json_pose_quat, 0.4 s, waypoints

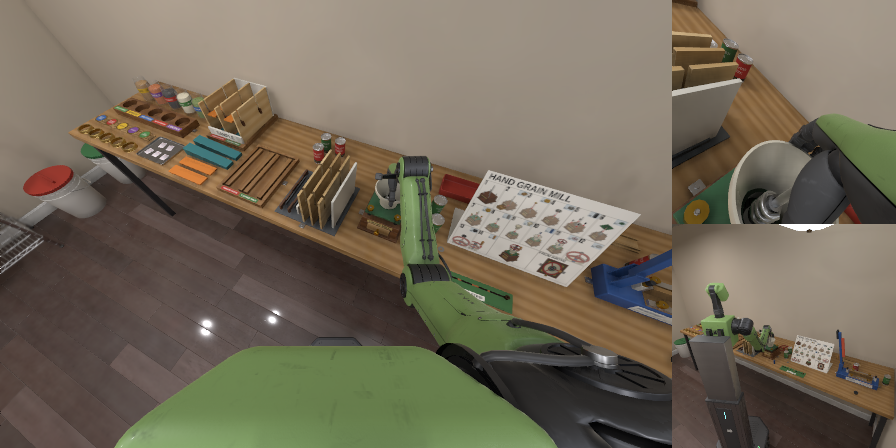R 644 -192 198, -1 0 -100, 99 -11 -1, 96, tips 15 -19 119, 21 110 121, 4 109 123, -12 108 121. Base. Head 0 58. Camera 119 0 803, 53 0 -85, 0 -100 0
{"arm": {"position": [0.644, -0.192, 0.198], "rotation": [0.003, -0.744, -0.668, 0.002], "gripper": 0.096, "thumb": [0.015, -0.019, 0.119], "index": [0.021, 0.110, 0.121], "middle": [0.004, 0.109, 0.123], "ring": [-0.012, 0.108, 0.121]}, "base": [0.000, 0.000, 0.000], "head": [0.000, 1.011]}

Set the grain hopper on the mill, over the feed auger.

{"arm": {"position": [0.643, -0.191, 0.195], "rotation": [0.012, -0.744, -0.668, 0.011], "thumb": [0.013, -0.012, 0.120], "index": [0.020, 0.101, 0.125], "middle": [0.004, 0.104, 0.124], "ring": [-0.011, 0.104, 0.122]}, "base": [0.000, 0.000, -0.001]}
